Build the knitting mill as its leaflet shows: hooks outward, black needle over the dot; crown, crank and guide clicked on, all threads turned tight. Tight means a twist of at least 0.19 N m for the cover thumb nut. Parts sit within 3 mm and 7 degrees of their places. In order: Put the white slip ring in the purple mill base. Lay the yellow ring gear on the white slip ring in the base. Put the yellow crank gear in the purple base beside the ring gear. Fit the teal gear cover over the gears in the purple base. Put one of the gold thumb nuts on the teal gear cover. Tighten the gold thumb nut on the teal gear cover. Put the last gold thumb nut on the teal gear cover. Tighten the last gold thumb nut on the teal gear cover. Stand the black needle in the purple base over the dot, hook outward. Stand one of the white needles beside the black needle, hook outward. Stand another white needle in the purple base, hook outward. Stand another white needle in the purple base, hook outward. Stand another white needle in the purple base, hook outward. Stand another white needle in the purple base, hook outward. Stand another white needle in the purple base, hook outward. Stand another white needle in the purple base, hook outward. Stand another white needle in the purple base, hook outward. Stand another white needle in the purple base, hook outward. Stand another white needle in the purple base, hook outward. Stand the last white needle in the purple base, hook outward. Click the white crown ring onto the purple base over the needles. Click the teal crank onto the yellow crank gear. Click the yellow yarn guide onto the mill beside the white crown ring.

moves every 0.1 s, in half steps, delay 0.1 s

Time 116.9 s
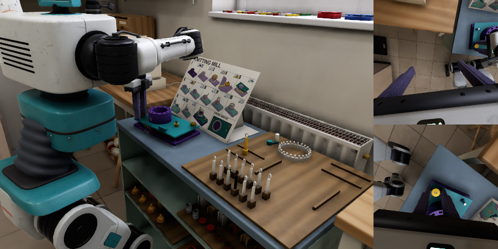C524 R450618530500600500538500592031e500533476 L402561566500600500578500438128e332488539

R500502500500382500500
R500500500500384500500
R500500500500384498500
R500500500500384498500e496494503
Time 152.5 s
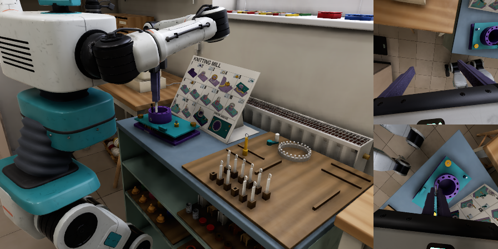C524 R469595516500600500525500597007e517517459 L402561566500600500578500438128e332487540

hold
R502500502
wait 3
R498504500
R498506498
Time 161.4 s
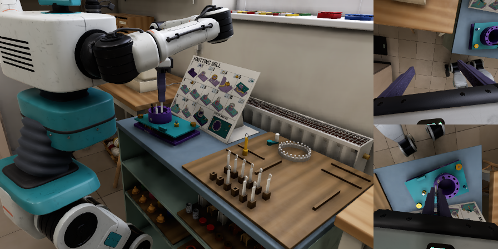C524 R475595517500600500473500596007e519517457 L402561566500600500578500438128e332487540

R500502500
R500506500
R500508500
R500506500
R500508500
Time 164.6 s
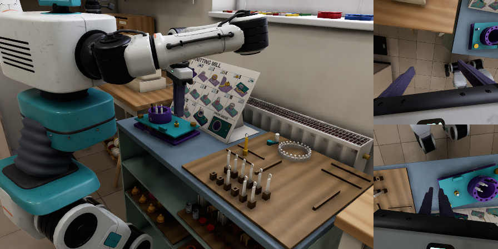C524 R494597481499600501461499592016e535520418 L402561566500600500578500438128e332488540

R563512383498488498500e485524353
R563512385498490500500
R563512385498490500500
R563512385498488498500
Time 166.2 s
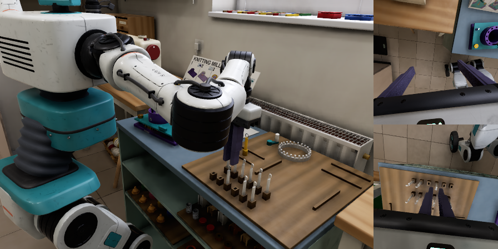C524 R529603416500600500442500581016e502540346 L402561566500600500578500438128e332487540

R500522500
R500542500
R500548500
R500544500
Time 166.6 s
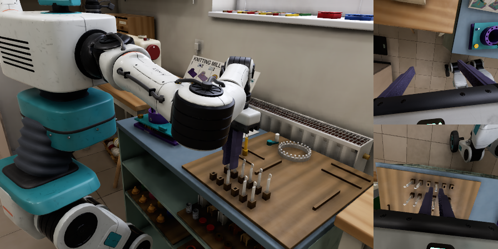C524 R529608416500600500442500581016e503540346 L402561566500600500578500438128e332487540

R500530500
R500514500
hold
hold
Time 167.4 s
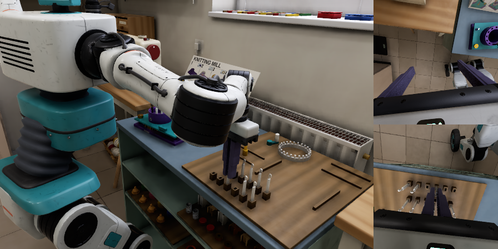C524 R529615416500600500442500581008e503539347 L402561566500600500578500438128e332487540

hold
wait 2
R500466500e495510497
R495436507
R479448546500498500500
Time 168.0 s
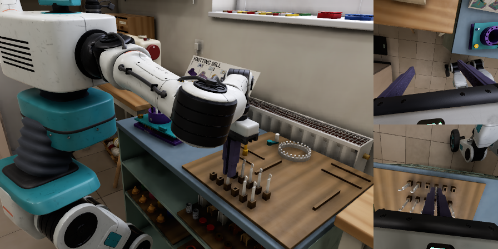C524 R529612416500600500442500581007e503540346 L402561566500600500578500438128e332487540

R459474587500494500500
R450484605500494500500
R446486606500494502500
R446486606502494502500
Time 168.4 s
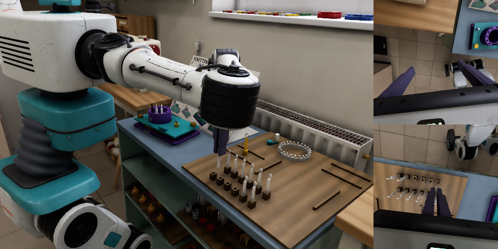C524 R522604432501600499440501580007e516535358 L402561566500600500578500438128e332487540

R448486607502496502500
R448484607502496502500e555456629
R446484608502494502500
R448484607502494500500
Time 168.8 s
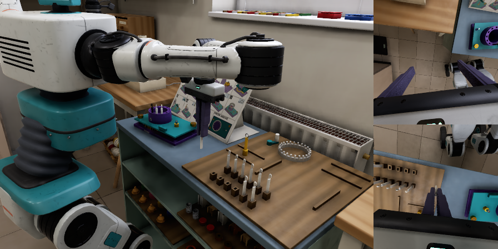C524 R510600455500600499437501577007e532526385 L402560566500600500578500438128e332487540

R448486607502494502500
R448486609502496502500e498472628
R448486607502496502500
R448484607502494500500
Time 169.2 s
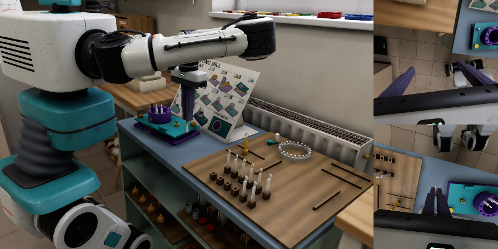C524 R499597479500600499434501575007e535519415 L402561566500600500578500438128e332487540

R448484607502494500500
R448486607502494502500
R450490605504494501500e452490597
R456500596e453498584
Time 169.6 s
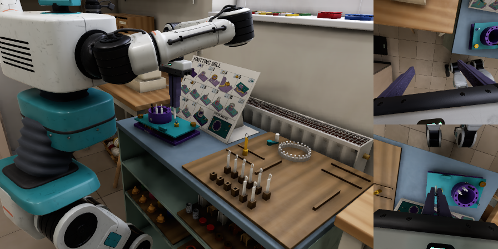C524 R487594503500600498430501572007e528517441 L402561566500600500578500438128e332487540

R464508581502496500500e456508570
R479508546
R494504515
hold
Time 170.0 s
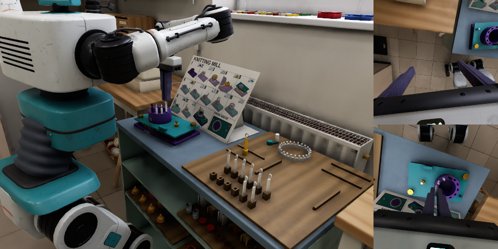C524 R479595519500600499428501570007e519517457 L402561566500600500578500438128e332487540

hold
hold
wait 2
R502502500
R502504500
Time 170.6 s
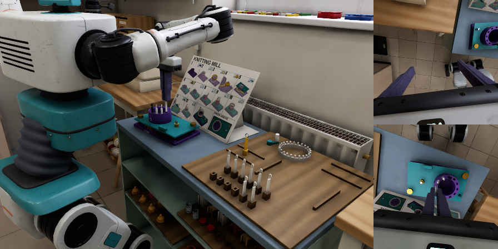C524 R479595519500600500428500570007e519517457 L402560566500600500578500438128e332487540

R500506500
R500506500
R500508500
R500508500
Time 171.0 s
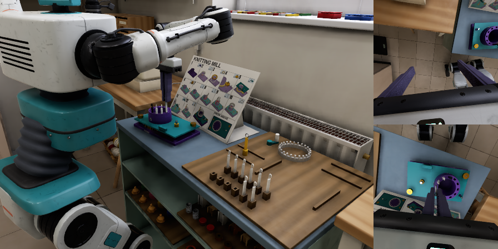C524 R479596519500600500428500570007e519518457 L402561566500600500578500438128e332487540

R500506500
hold
hold
hold
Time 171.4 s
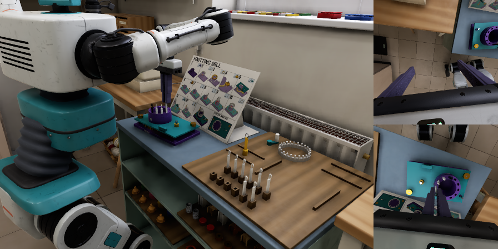C524 R479597519500600500428500570007e519518457 L402561566500600500578500438128e332487540

R500516500
R500532500
R500540500
R500536500
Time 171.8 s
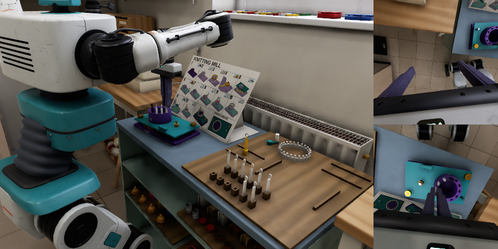C524 R479602519500600500428500570007e519520457 L402561566500600500578500438128e332487540

R500524500
R500512502502500500510
R500506500500500500509
R500502500500500500500
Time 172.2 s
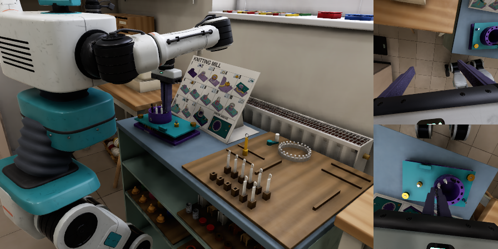C524 R479606520500600500428500570007e519523458 L402561566500600500578500438128e332487540

hold
hold
hold
hold
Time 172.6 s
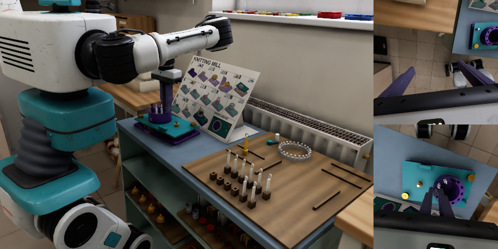C524 R479607520500600500428500570016e519523458 L402561566500600500578500438128e332487540

hold
R500454500
R505416491500506500500
R523438454500538500500
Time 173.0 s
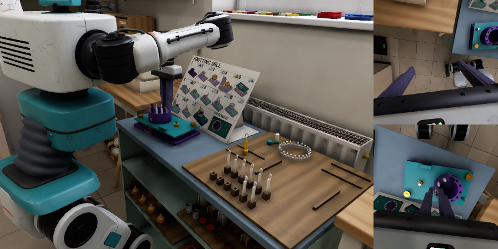C524 R479600520500600500429500570016e519521457 L402561566500600500578500438128e332487540

R543482414500570500500
R553502399500584500500e550482403
R554506394498586502500
R552508395498588502500
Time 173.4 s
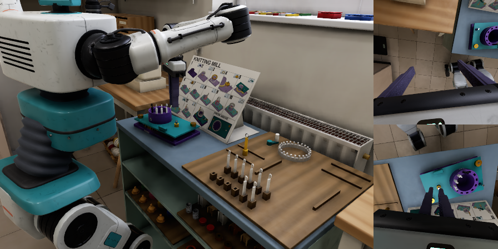C524 R489595501500600501473499596016e528515441 L402561566500600500578500438128e332487540

R554510394498588500500
R554510394498586500500
R554510394498586500500e511512375
R552510393496588501500e500518372
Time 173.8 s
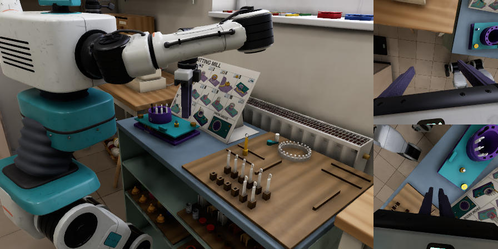C524 R501597478500600501538499592016e535517415 L402561566500600500578500438128e332487540

R552510395498588500500e488530370
R554510394498586500500
R555510396498586500500
R554510394498586500500
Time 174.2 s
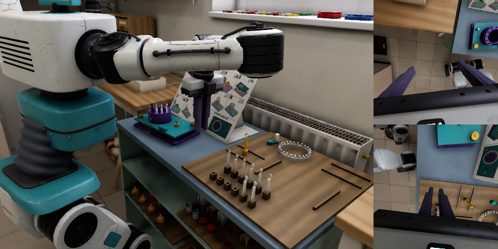C524 R512599455499600501587500549016e532523385 L402560566500600500578500438128e332487540

R554508394498586500500
R554508394498586498500
R554510394496586499500e422554413
R556510394496586501500e420554428
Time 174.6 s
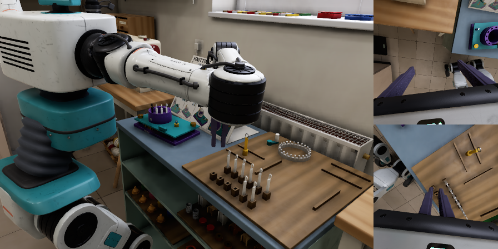C524 R524601431500600501599500484016e517536358 L402561566500600500578500438128e332487540

R557510396498586500500e422542441
R555510396498586500500e430532456
R550510403496578499500e442526469
R531506440496548499500
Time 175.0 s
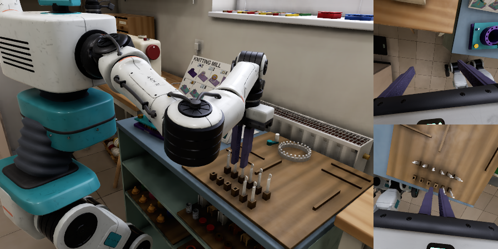C524 R535603409499600501569502427016e499546345 L402561566500600500578500438128e332487540

R513502478
hold
R500500500
R500500500500500500500
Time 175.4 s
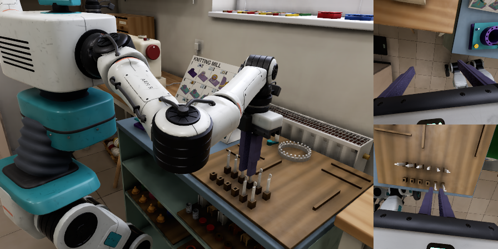C524 R538603404500600500558500419016e495548343 L402561566500600500578500438128e332487540

hold
hold
hold
R500520500
R500540500
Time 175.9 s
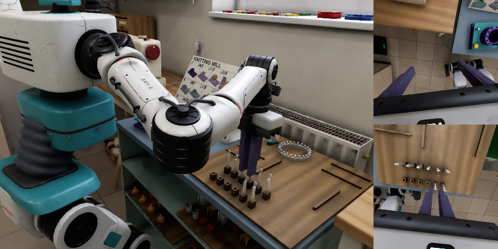C524 R538603404500600500558500419016e495547343 L402561566500600500578500438128e332487540

R500548500
R500544500e496506499
R502530500
R502514500
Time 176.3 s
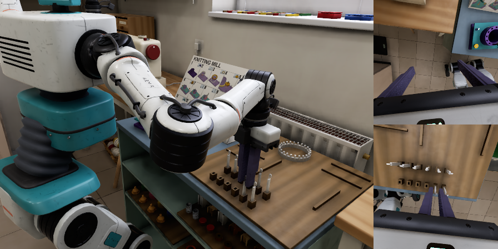C524 R538613404499600500558500419016e495547343 L402561566500600500578500438128e332487540

R500504500
hold
R500500500500500500484
hold
hold
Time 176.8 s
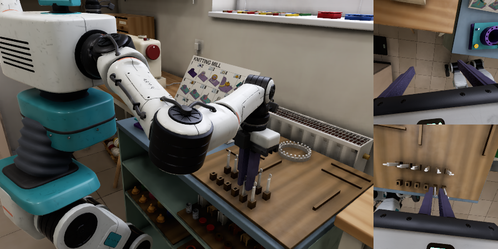C524 R538615404500600500558500419016e494548343 L402561566500600500578500438128e332487540

hold
hold
R500500500
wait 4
R498500500
hold
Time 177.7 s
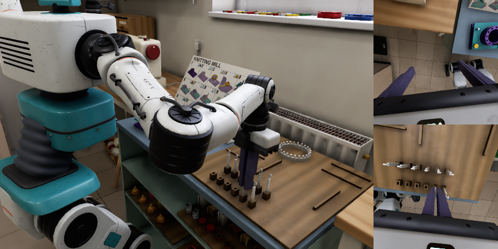C524 R538615404500600500558500419007e494548343 L402561566500600500578500438128e332487540

hold
hold
R500466500
R495436507500498500500
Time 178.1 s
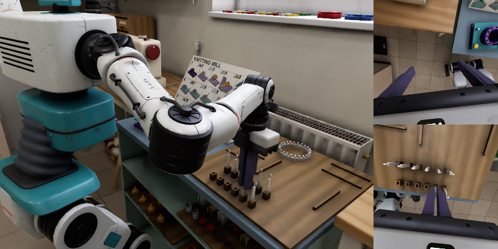C524 R538614404500600500558500419007e494548343 L402561566500600500578500438128e332487540

R475444548500492500500e533492517
R456466594500484500500e567480540
R447474614498480500500e588464555
R445476616500480502500
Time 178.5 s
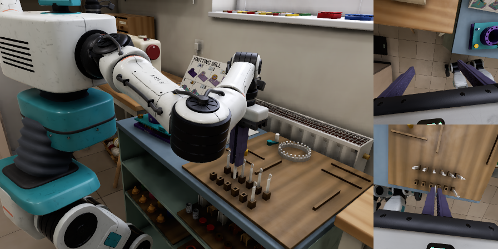C524 R531603418500600499565499424007e502545347 L402560566500600500578500438128e332487540

R445476616502480502500
R445476616502482502500
R444474618502482502500
R444474618502480502500e563426630
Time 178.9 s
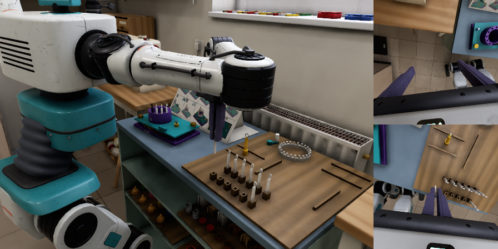C524 R520597443501600499575499434007e522532365 L402561566500600500578500438128e332487540

R444476618502480502500
R446476618502482502500
R446476618502480502500
R446474618502480502500
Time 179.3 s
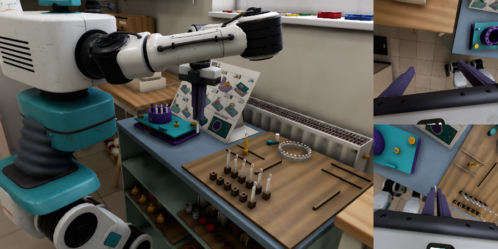C524 R507592469500600498584499446007e534517396 L402561566500600500578500438128e332487540

R444476618504480501500e486464630
R446476618504480501500e473468626
R446474620502480502500
R446476618502482502500
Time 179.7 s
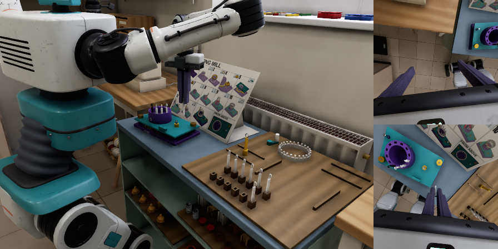C524 R495586494500600499591499459007e531509426 L402560566500600500578500438128e332487540

R444478620504482499500
R447486614504482499500
R461510587502486500500
R476534556502490502500
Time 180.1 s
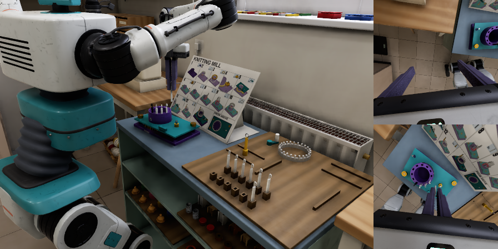C524 R484583519500600499596499472007e520507451 L402561566500600500578500438128e332487540

R490554528
R498560510
R501538504
hold
